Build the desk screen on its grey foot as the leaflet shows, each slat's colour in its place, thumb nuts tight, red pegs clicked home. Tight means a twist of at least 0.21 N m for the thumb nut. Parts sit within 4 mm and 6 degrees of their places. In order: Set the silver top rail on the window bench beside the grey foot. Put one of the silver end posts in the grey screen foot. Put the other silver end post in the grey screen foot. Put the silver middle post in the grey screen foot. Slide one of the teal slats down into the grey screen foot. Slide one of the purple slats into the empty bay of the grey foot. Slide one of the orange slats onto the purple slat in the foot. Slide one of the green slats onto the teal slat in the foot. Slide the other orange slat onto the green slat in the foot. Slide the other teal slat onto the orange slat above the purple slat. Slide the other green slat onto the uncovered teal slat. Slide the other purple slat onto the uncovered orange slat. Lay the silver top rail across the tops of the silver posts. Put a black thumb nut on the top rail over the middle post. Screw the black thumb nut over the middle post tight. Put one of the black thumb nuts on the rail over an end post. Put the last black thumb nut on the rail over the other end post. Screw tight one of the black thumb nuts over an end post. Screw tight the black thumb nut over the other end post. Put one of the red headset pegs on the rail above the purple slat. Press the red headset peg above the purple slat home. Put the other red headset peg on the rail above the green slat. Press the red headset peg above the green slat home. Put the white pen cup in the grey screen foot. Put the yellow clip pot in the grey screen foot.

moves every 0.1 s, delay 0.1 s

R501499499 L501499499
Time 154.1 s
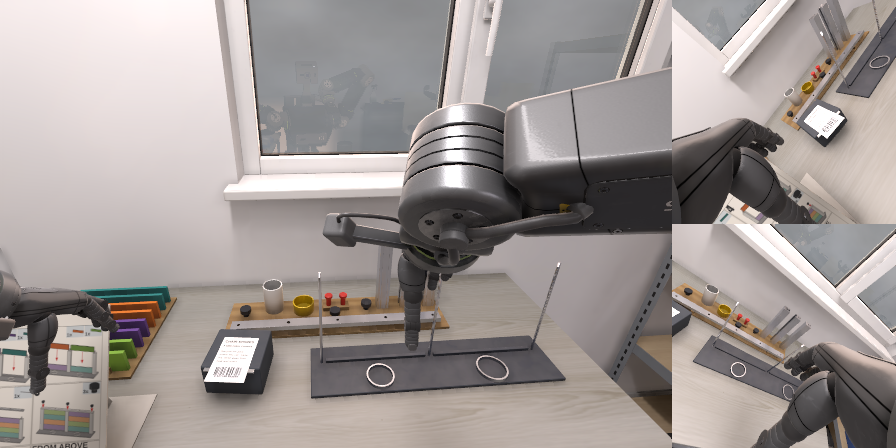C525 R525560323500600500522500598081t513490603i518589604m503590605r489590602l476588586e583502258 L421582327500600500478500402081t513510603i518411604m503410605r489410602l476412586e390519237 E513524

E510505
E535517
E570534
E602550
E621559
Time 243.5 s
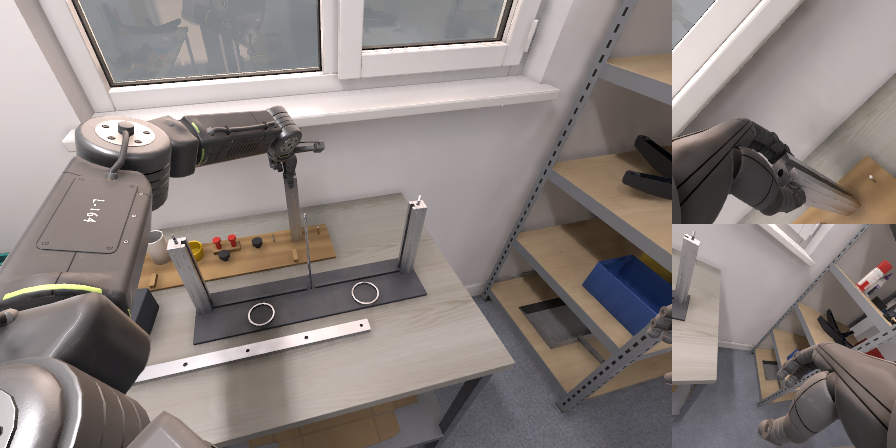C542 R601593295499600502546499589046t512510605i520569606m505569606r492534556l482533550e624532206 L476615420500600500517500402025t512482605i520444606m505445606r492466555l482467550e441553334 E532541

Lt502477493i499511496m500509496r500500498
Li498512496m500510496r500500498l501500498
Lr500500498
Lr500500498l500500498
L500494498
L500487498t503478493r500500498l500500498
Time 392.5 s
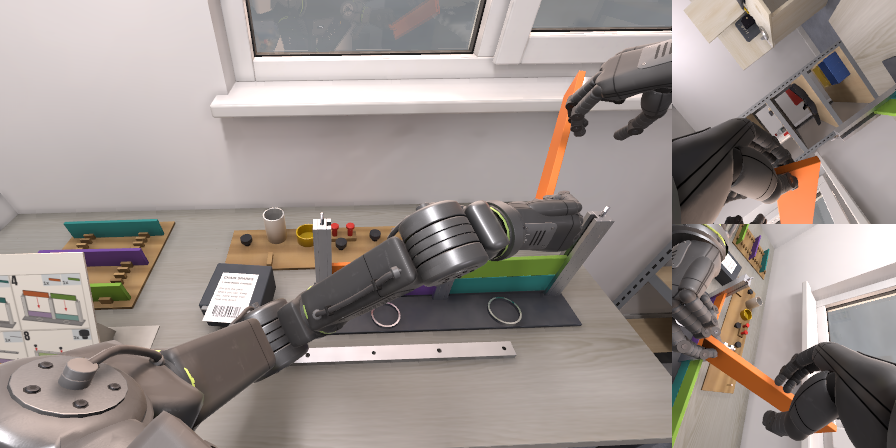C542 R586546344526589537416502554028t513519604i520559605m505560605r491534555l482532550e607530248 L574569332550515585414499551003t511468604i518453605m505453605r492464547l482465542e479611310 E532541

hold
hold
hold
hold
hold
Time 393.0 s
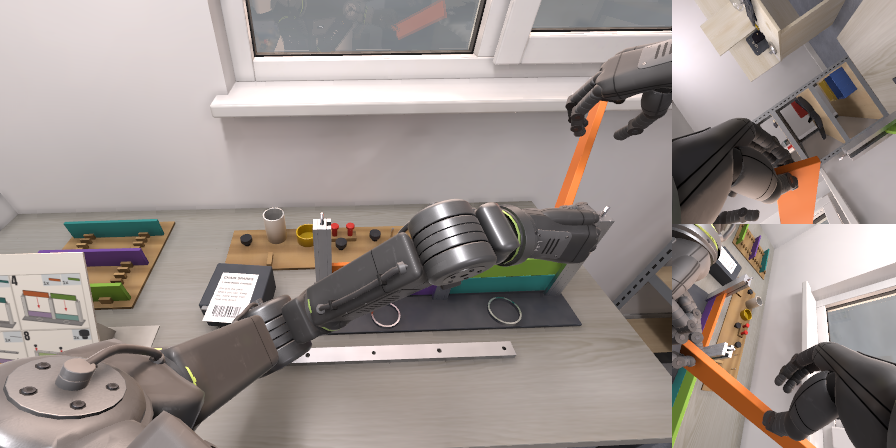C542 R586546344526589537416502554028t513519604i520559605m505560605r491534555l482532550e607530248 L576570328555518581417500556003t511468604i518453605m505453605r492464547l482465542e480610311 E532541

hold
L498499500
hold
hold
L499499499501500499500
hold
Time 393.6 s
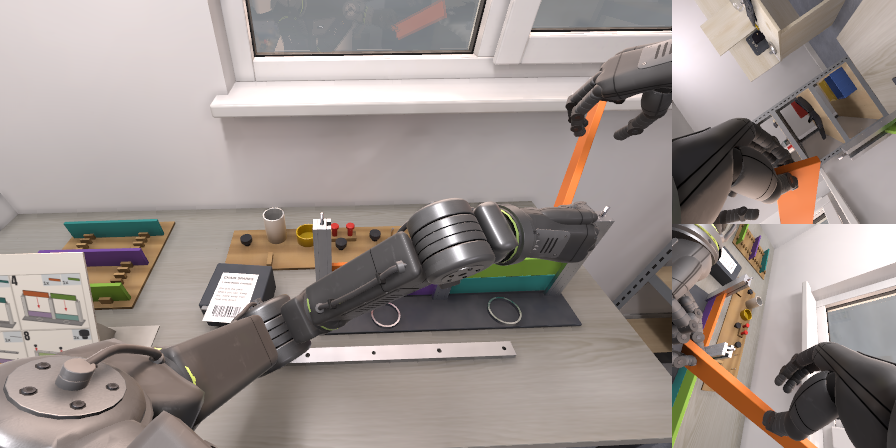C542 R586546344526589537416502554028t513519604i520559605m505560605r491534555l482532550e607530248 L576570329555518581417500557003t511468604i518453605m505453605r492464547l482465542e480610311 E532541

L499500499
hold
R499503500501500501500
R501510503502500502500
R503517505503499503500 Lt505463477m499521485
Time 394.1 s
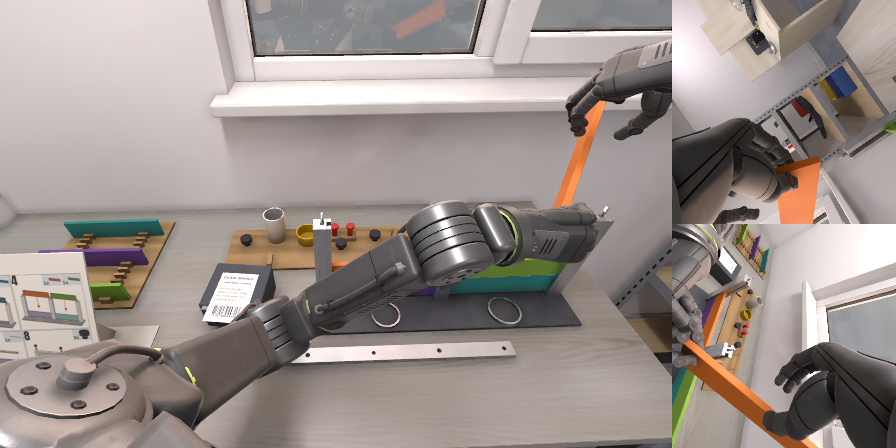C542 R586546344525589537416502554028t513519604i520559605m505560605r491534555l482532550e607531248 L576570329556518581417500556003t511468604i518453605m505453605r492464547l482465542e479610311 E532541

R505520507
R505520507
R504518507
R502513505
R501508502
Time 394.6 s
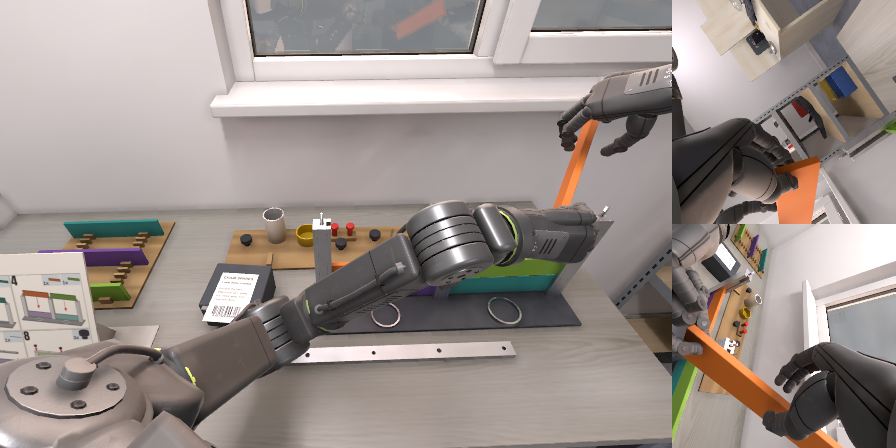C542 R588554347523589540415498553028t513519604i520559605m505560605r491534555l482532550e609536249 L576570329556518581417500556003t511468604i518453605m504453605r492464547l482465542e479610311 E532541

R500503500
hold
hold
Rt500502500i500499500m500497500
R499500499t500504500i500496500m500495500
Rm500495500
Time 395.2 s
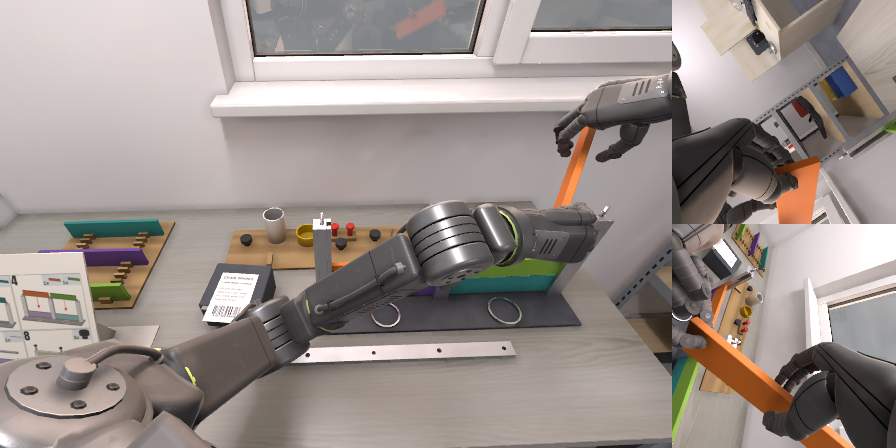C542 R589556348523589540415498553028t513519604i520559605m505560605r491534555l482532550e609537250 L576570329556518581417500556003t511468604i518453605m504453605r492464547l482465542e479610311 E532541

Rt500504501i500496501m500495500
Rt500503500i500496500m500495500
Rt500504500i500496500m500495500
Rt500505500i500494500m500495500
Rm500495500
